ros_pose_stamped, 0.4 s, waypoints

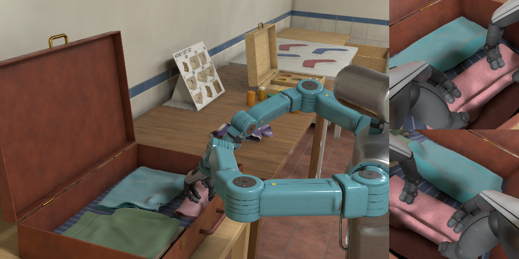R 611 -48 52, -21 30 -93, 98 9 -19, 28, tips 15 26 124, 21 68 126, 4 68 126. L 602 59 51, -19 -31 -93, -98 4 19, 28, tips 15 -26 125, 21 -68 126, 4 -68 125. Base. Camera 64 1562 830, 34 -88 -33, -92 -38 6
right_pose: {position: {x: 0.6106, y: -0.0480, z: 0.0523}, orientation: {x: -0.673, y: -0.715, z: -0.040, w: 0.183}}
right_gripper: {position: 0.0278}
right_thumb: {thumb_x: 0.0152, thumb_y: 0.0255, thumb_z: 0.1242}
right_index: {index_x: 0.0209, index_y: 0.0683, index_z: 0.1256}
right_middle: {middle_x: 0.0039, middle_y: 0.0684, middle_z: 0.1255}
left_pose: {position: {x: 0.6024, y: 0.0588, z: 0.0506}, orientation: {x: 0.690, y: -0.699, z: 0.044, w: 0.182}}
left_gripper: {position: 0.0278}
left_thumb: {thumb_x: 0.0152, thumb_y: -0.0255, thumb_z: 0.1246}
left_index: {index_x: 0.0209, index_y: -0.0683, index_z: 0.1255}
left_middle: {middle_x: 0.0040, middle_y: -0.0685, middle_z: 0.1253}
base: {forward: 0.0000, left: 0.0000, turn_left: 0.000}

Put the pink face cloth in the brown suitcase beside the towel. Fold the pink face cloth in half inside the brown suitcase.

right_pose: {position: {x: 0.6103, y: -0.0479, z: 0.0415}, orientation: {x: -0.675, y: -0.714, z: -0.047, w: 0.179}}
right_gripper: {position: 0.0280}
right_thumb: {thumb_x: 0.0146, thumb_y: 0.0254, thumb_z: 0.1245}
right_index: {index_x: 0.0209, index_y: 0.0683, index_z: 0.1258}
right_middle: {middle_x: 0.0040, middle_y: 0.0680, middle_z: 0.1260}
left_pose: {position: {x: 0.6026, y: 0.0586, z: 0.0404}, orientation: {x: 0.692, y: -0.698, z: 0.049, w: 0.177}}
left_gripper: {position: 0.0282}
left_thumb: {thumb_x: 0.0146, thumb_y: -0.0253, thumb_z: 0.1249}
left_index: {index_x: 0.0207, index_y: -0.0684, index_z: 0.1257}
left_middle: {middle_x: 0.0040, middle_y: -0.0687, middle_z: 0.1254}
